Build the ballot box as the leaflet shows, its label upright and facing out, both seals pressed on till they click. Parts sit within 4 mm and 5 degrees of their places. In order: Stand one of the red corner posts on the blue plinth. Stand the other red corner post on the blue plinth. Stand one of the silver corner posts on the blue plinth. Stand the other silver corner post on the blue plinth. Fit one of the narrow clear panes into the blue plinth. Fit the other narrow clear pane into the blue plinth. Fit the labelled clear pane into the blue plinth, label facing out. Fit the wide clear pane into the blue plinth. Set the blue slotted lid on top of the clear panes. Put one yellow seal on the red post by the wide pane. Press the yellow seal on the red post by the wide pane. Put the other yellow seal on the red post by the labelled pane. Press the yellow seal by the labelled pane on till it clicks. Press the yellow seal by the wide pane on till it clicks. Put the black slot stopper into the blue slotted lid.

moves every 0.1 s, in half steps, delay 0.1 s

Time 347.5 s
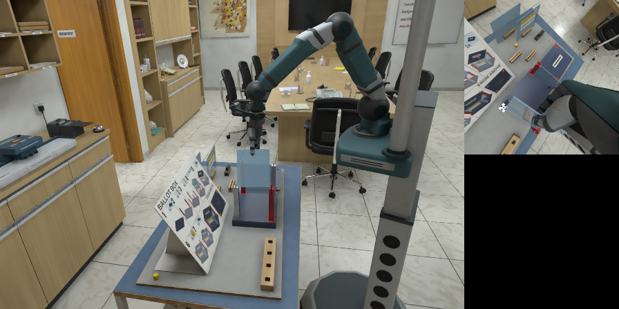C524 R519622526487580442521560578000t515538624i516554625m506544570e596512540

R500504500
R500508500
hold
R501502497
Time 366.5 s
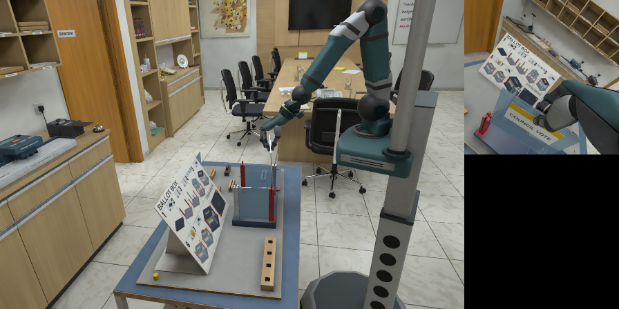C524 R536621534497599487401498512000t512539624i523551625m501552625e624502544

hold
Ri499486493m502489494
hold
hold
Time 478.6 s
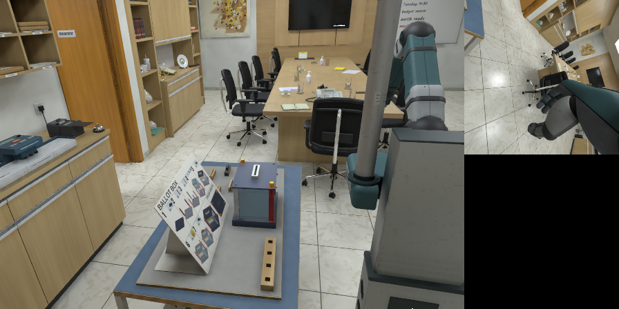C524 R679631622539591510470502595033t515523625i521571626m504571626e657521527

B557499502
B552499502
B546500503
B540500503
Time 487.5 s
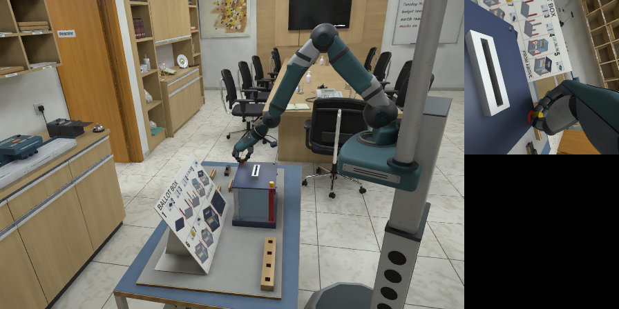C524 R509646564494591540402502479010t516534624i521561625m504559626e584520539

hold
R500488500
R500478500
R502476499
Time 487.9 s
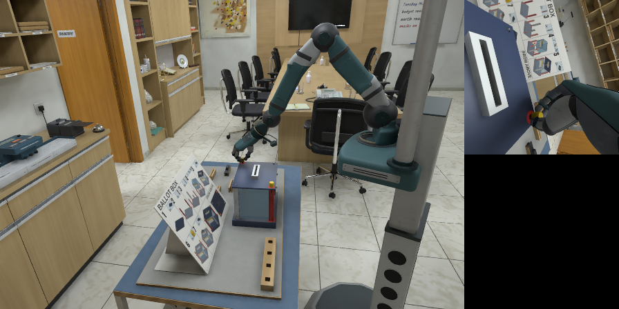C524 R509645564494591540402502479010t516534624i521561625m503559626e584520539

R500480500
R500488500
hold
hold
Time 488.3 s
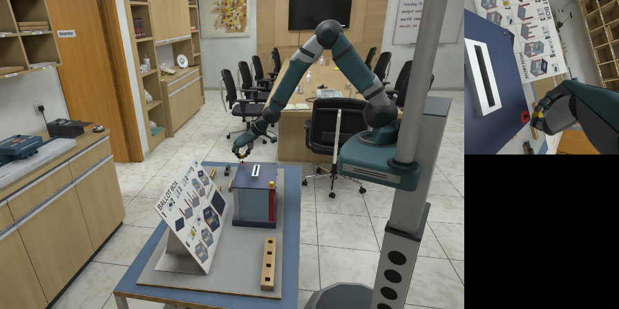C524 R509641564494591540402502479010t516534624i521561625m503559626e587518538

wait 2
R500510500
R503518501
R503520501
R502516499t497507498
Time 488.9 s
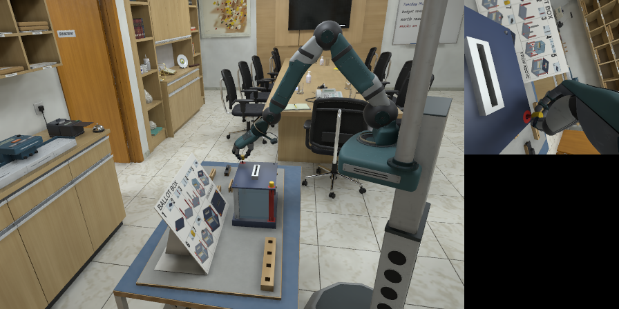C524 R510643564494591540402502479010t516534624i521561625m503559626e586519538

R500514500
R500512500
R500508500
hold
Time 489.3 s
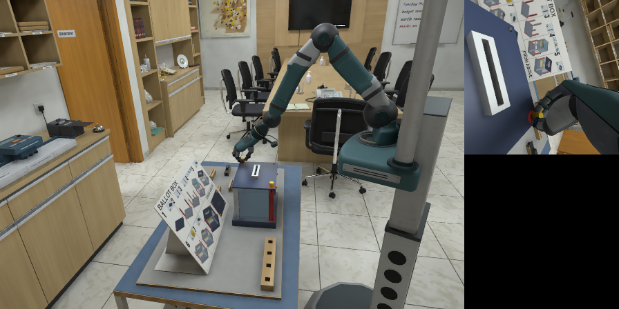C524 R510646564494591540402502479011t515534624i521560625m503559626e584520539

hold
hold
Rt499503499i500499500m501497499
Rt501500500i500499500m500499500
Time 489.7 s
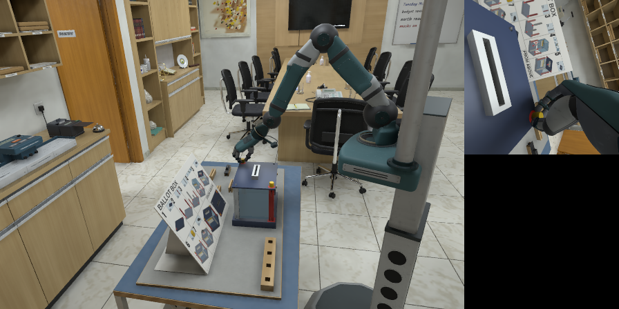C524 R510647564494591540402502479011t514534624i521560625m503559626e583521539

Rt500498500i500502500m500502500
Rt500496500i500505500m500504500
Rt499492500i500509500m500510499
Rt500493500i500509500m500509499
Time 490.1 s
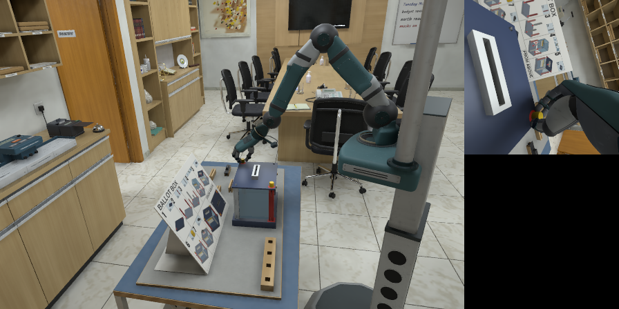C524 R510647564494591540402502479017t515531624i521564625m504563626e583521539

Ri500503500m500505499
hold
R500490500
R500470500
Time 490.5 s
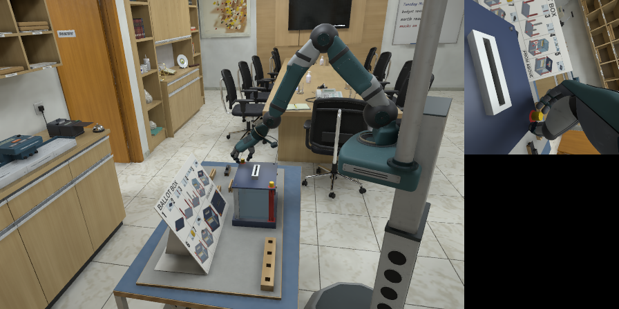C524 R510647564494591540402502479029t515525624i521569625m504570625e583521539

R502464499496504500500
R503474501492510502500
R500488504487516502500
R499496503486518502500
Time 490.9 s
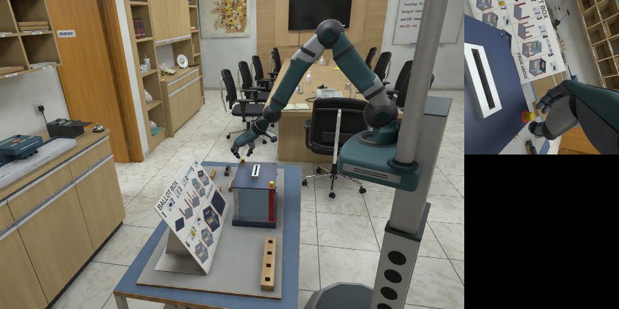C524 R510641564495593537401501484029t515525624i521568625m504569625e588517538

R499498503486518502500
R501498502487518502500
R501500502487518502500
R499500503487518502500
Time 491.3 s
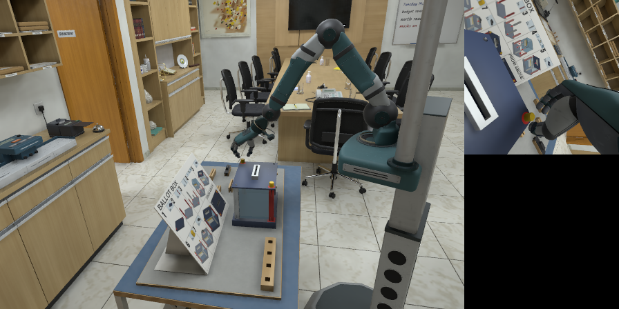C524 R510640564498596527400498497029t515525624i521568625m504569625e588517539

R499500503487518502500
R499500503487518502500
R501500502487518502500
R499500503487518502500
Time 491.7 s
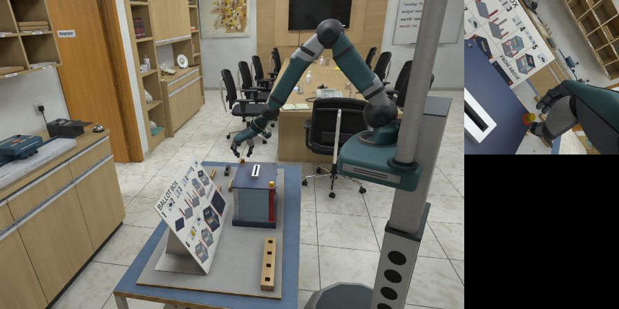C524 R510641564499598517401497511029t515525624i521568625m504569625e588517539

R499500503487518502500
R499500503487518502500
R499498503487518502500
R499498503487518502500
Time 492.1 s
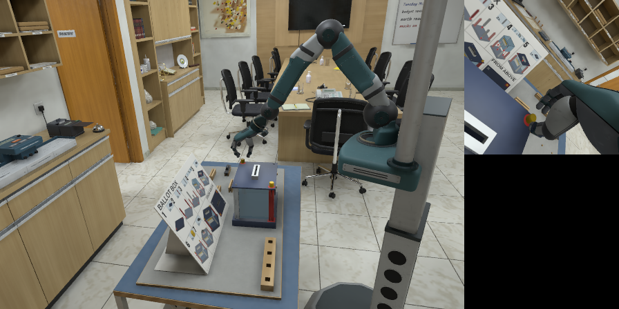C524 R510641564500600508403498524029t515525624i521568625m504569625e588517540

R498498505487518502500
R498500505488518503500
R499500503488516503500
R501500502492512502500
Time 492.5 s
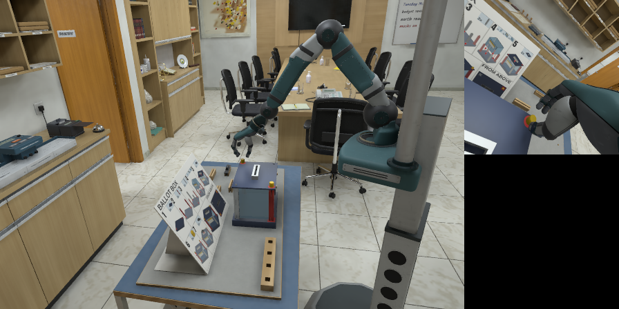C524 R509640565498600498407499537029t515525624i521568625m504569625e588518540

R499498503494508501500
hold
hold
hold
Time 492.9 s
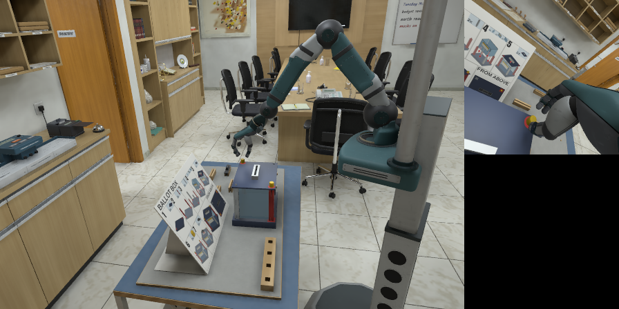C524 R509640565498600495409500542029t515525624i521568625m504569625e588518541

Rt500504500i500496500m501496500
hold
Rt500504500m500496500
Rt500504500i500496500m500496500
Rm500496500
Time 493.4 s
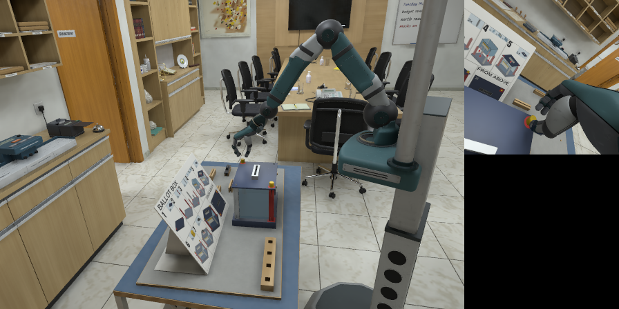C524 R509640565498600495409500542021t515529624i521565625m504565625e588518541

Rt500503500i500496500m500496500
Rt500503500i500496500m500496500
Rt500503500i500496500m500496500
Rt500504500i500496500m500496500
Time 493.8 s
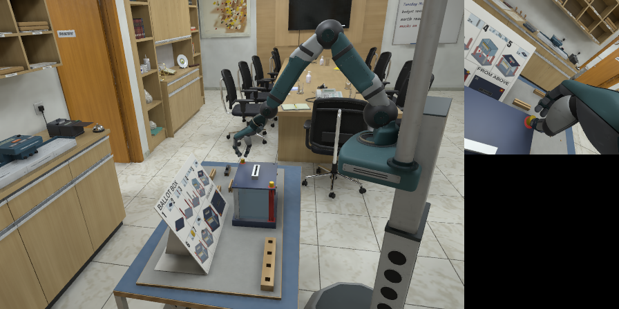C524 R509640565498600495409500542012t515533624i521560625m504560625e588518541

Rt500504500i500496500m500496500
Rt500504500i500496500m500496500
Rt500504500i500496500m500496500
Rt500504500i500495500m500495500
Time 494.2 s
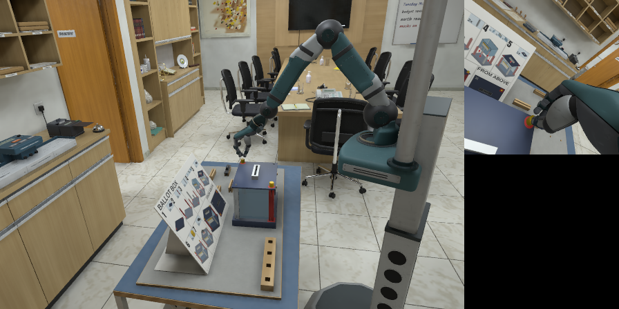C524 R509640565498600495409500542003t515537624i521555625m504555625e588518541

Rt500504500m500496500
Rt500504500
Rt500505498i500496498m500499499
Rt502517493i499487495m500494497
Rt502522490i498484493m500493496
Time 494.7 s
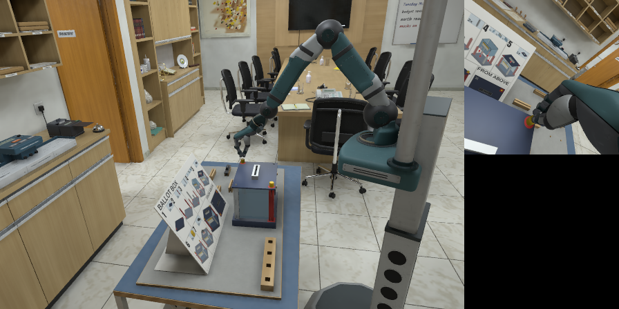C524 R509640565498600495409500542000t515541624i521552625m504551625e588518541

Rt502513495i498490496m500496498
R500506500t501503500i498497499m500500501
R500516500t501500500i498499500m500501501
R500522500
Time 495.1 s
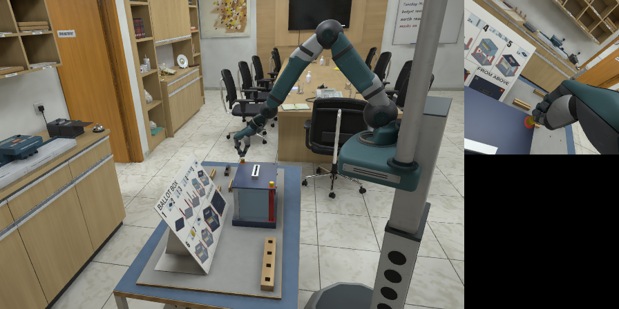C524 R509641565498600495409500542000t514543624i522550625m504549624e588518541

R500522500
R502520499i500497499
R502526499t501506498i500495498m500499500
R500528500
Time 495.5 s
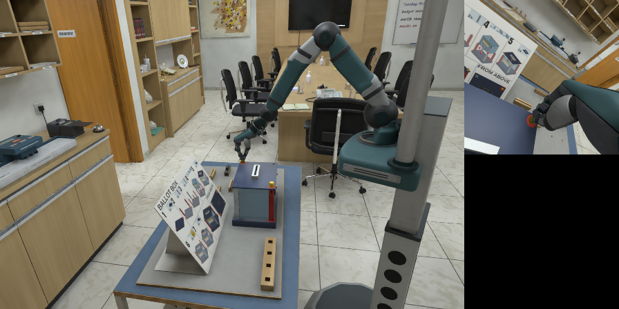C524 R509644565497600495409500541000t514540624i521550626m504548623e586520542

R502532499t501508498i499495498
R502534499t501509498
Rt502511497i499495498
hold
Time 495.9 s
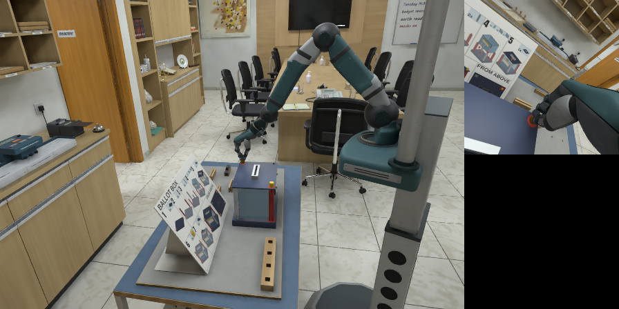C524 R509644565497600495409499541000t514540624i522550625m504546622e585520542

Rt502512496i499493497m500501502
hold
Rt502514495i498492496
hold
Rt502516494i498490496m500500501
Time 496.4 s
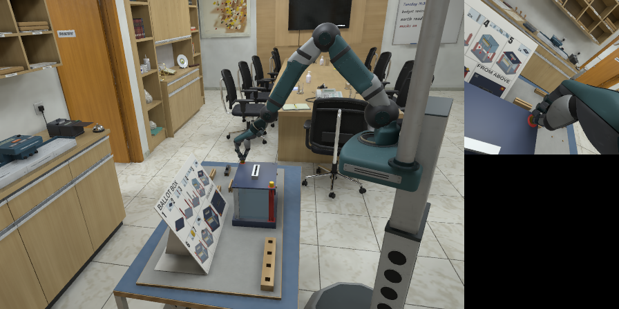C524 R509644565497600495409499542000t514540624i522550625m504546622e585520542

R502532499498500496500
R502534499497500495500t503518494i499488496m500500501
R500534500497500495500t503519493i499488495
R500534500497500495500
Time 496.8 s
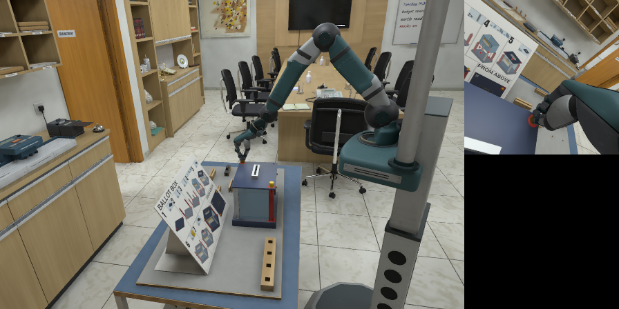C524 R509644565498600495409500542000t514540624i521550625m504545622e585520542

R500534500497500495500t504521492i498488495m500499501
R502534499497500495500
Rt503522491i496489495m500498500
R499534498498500496500t503522490
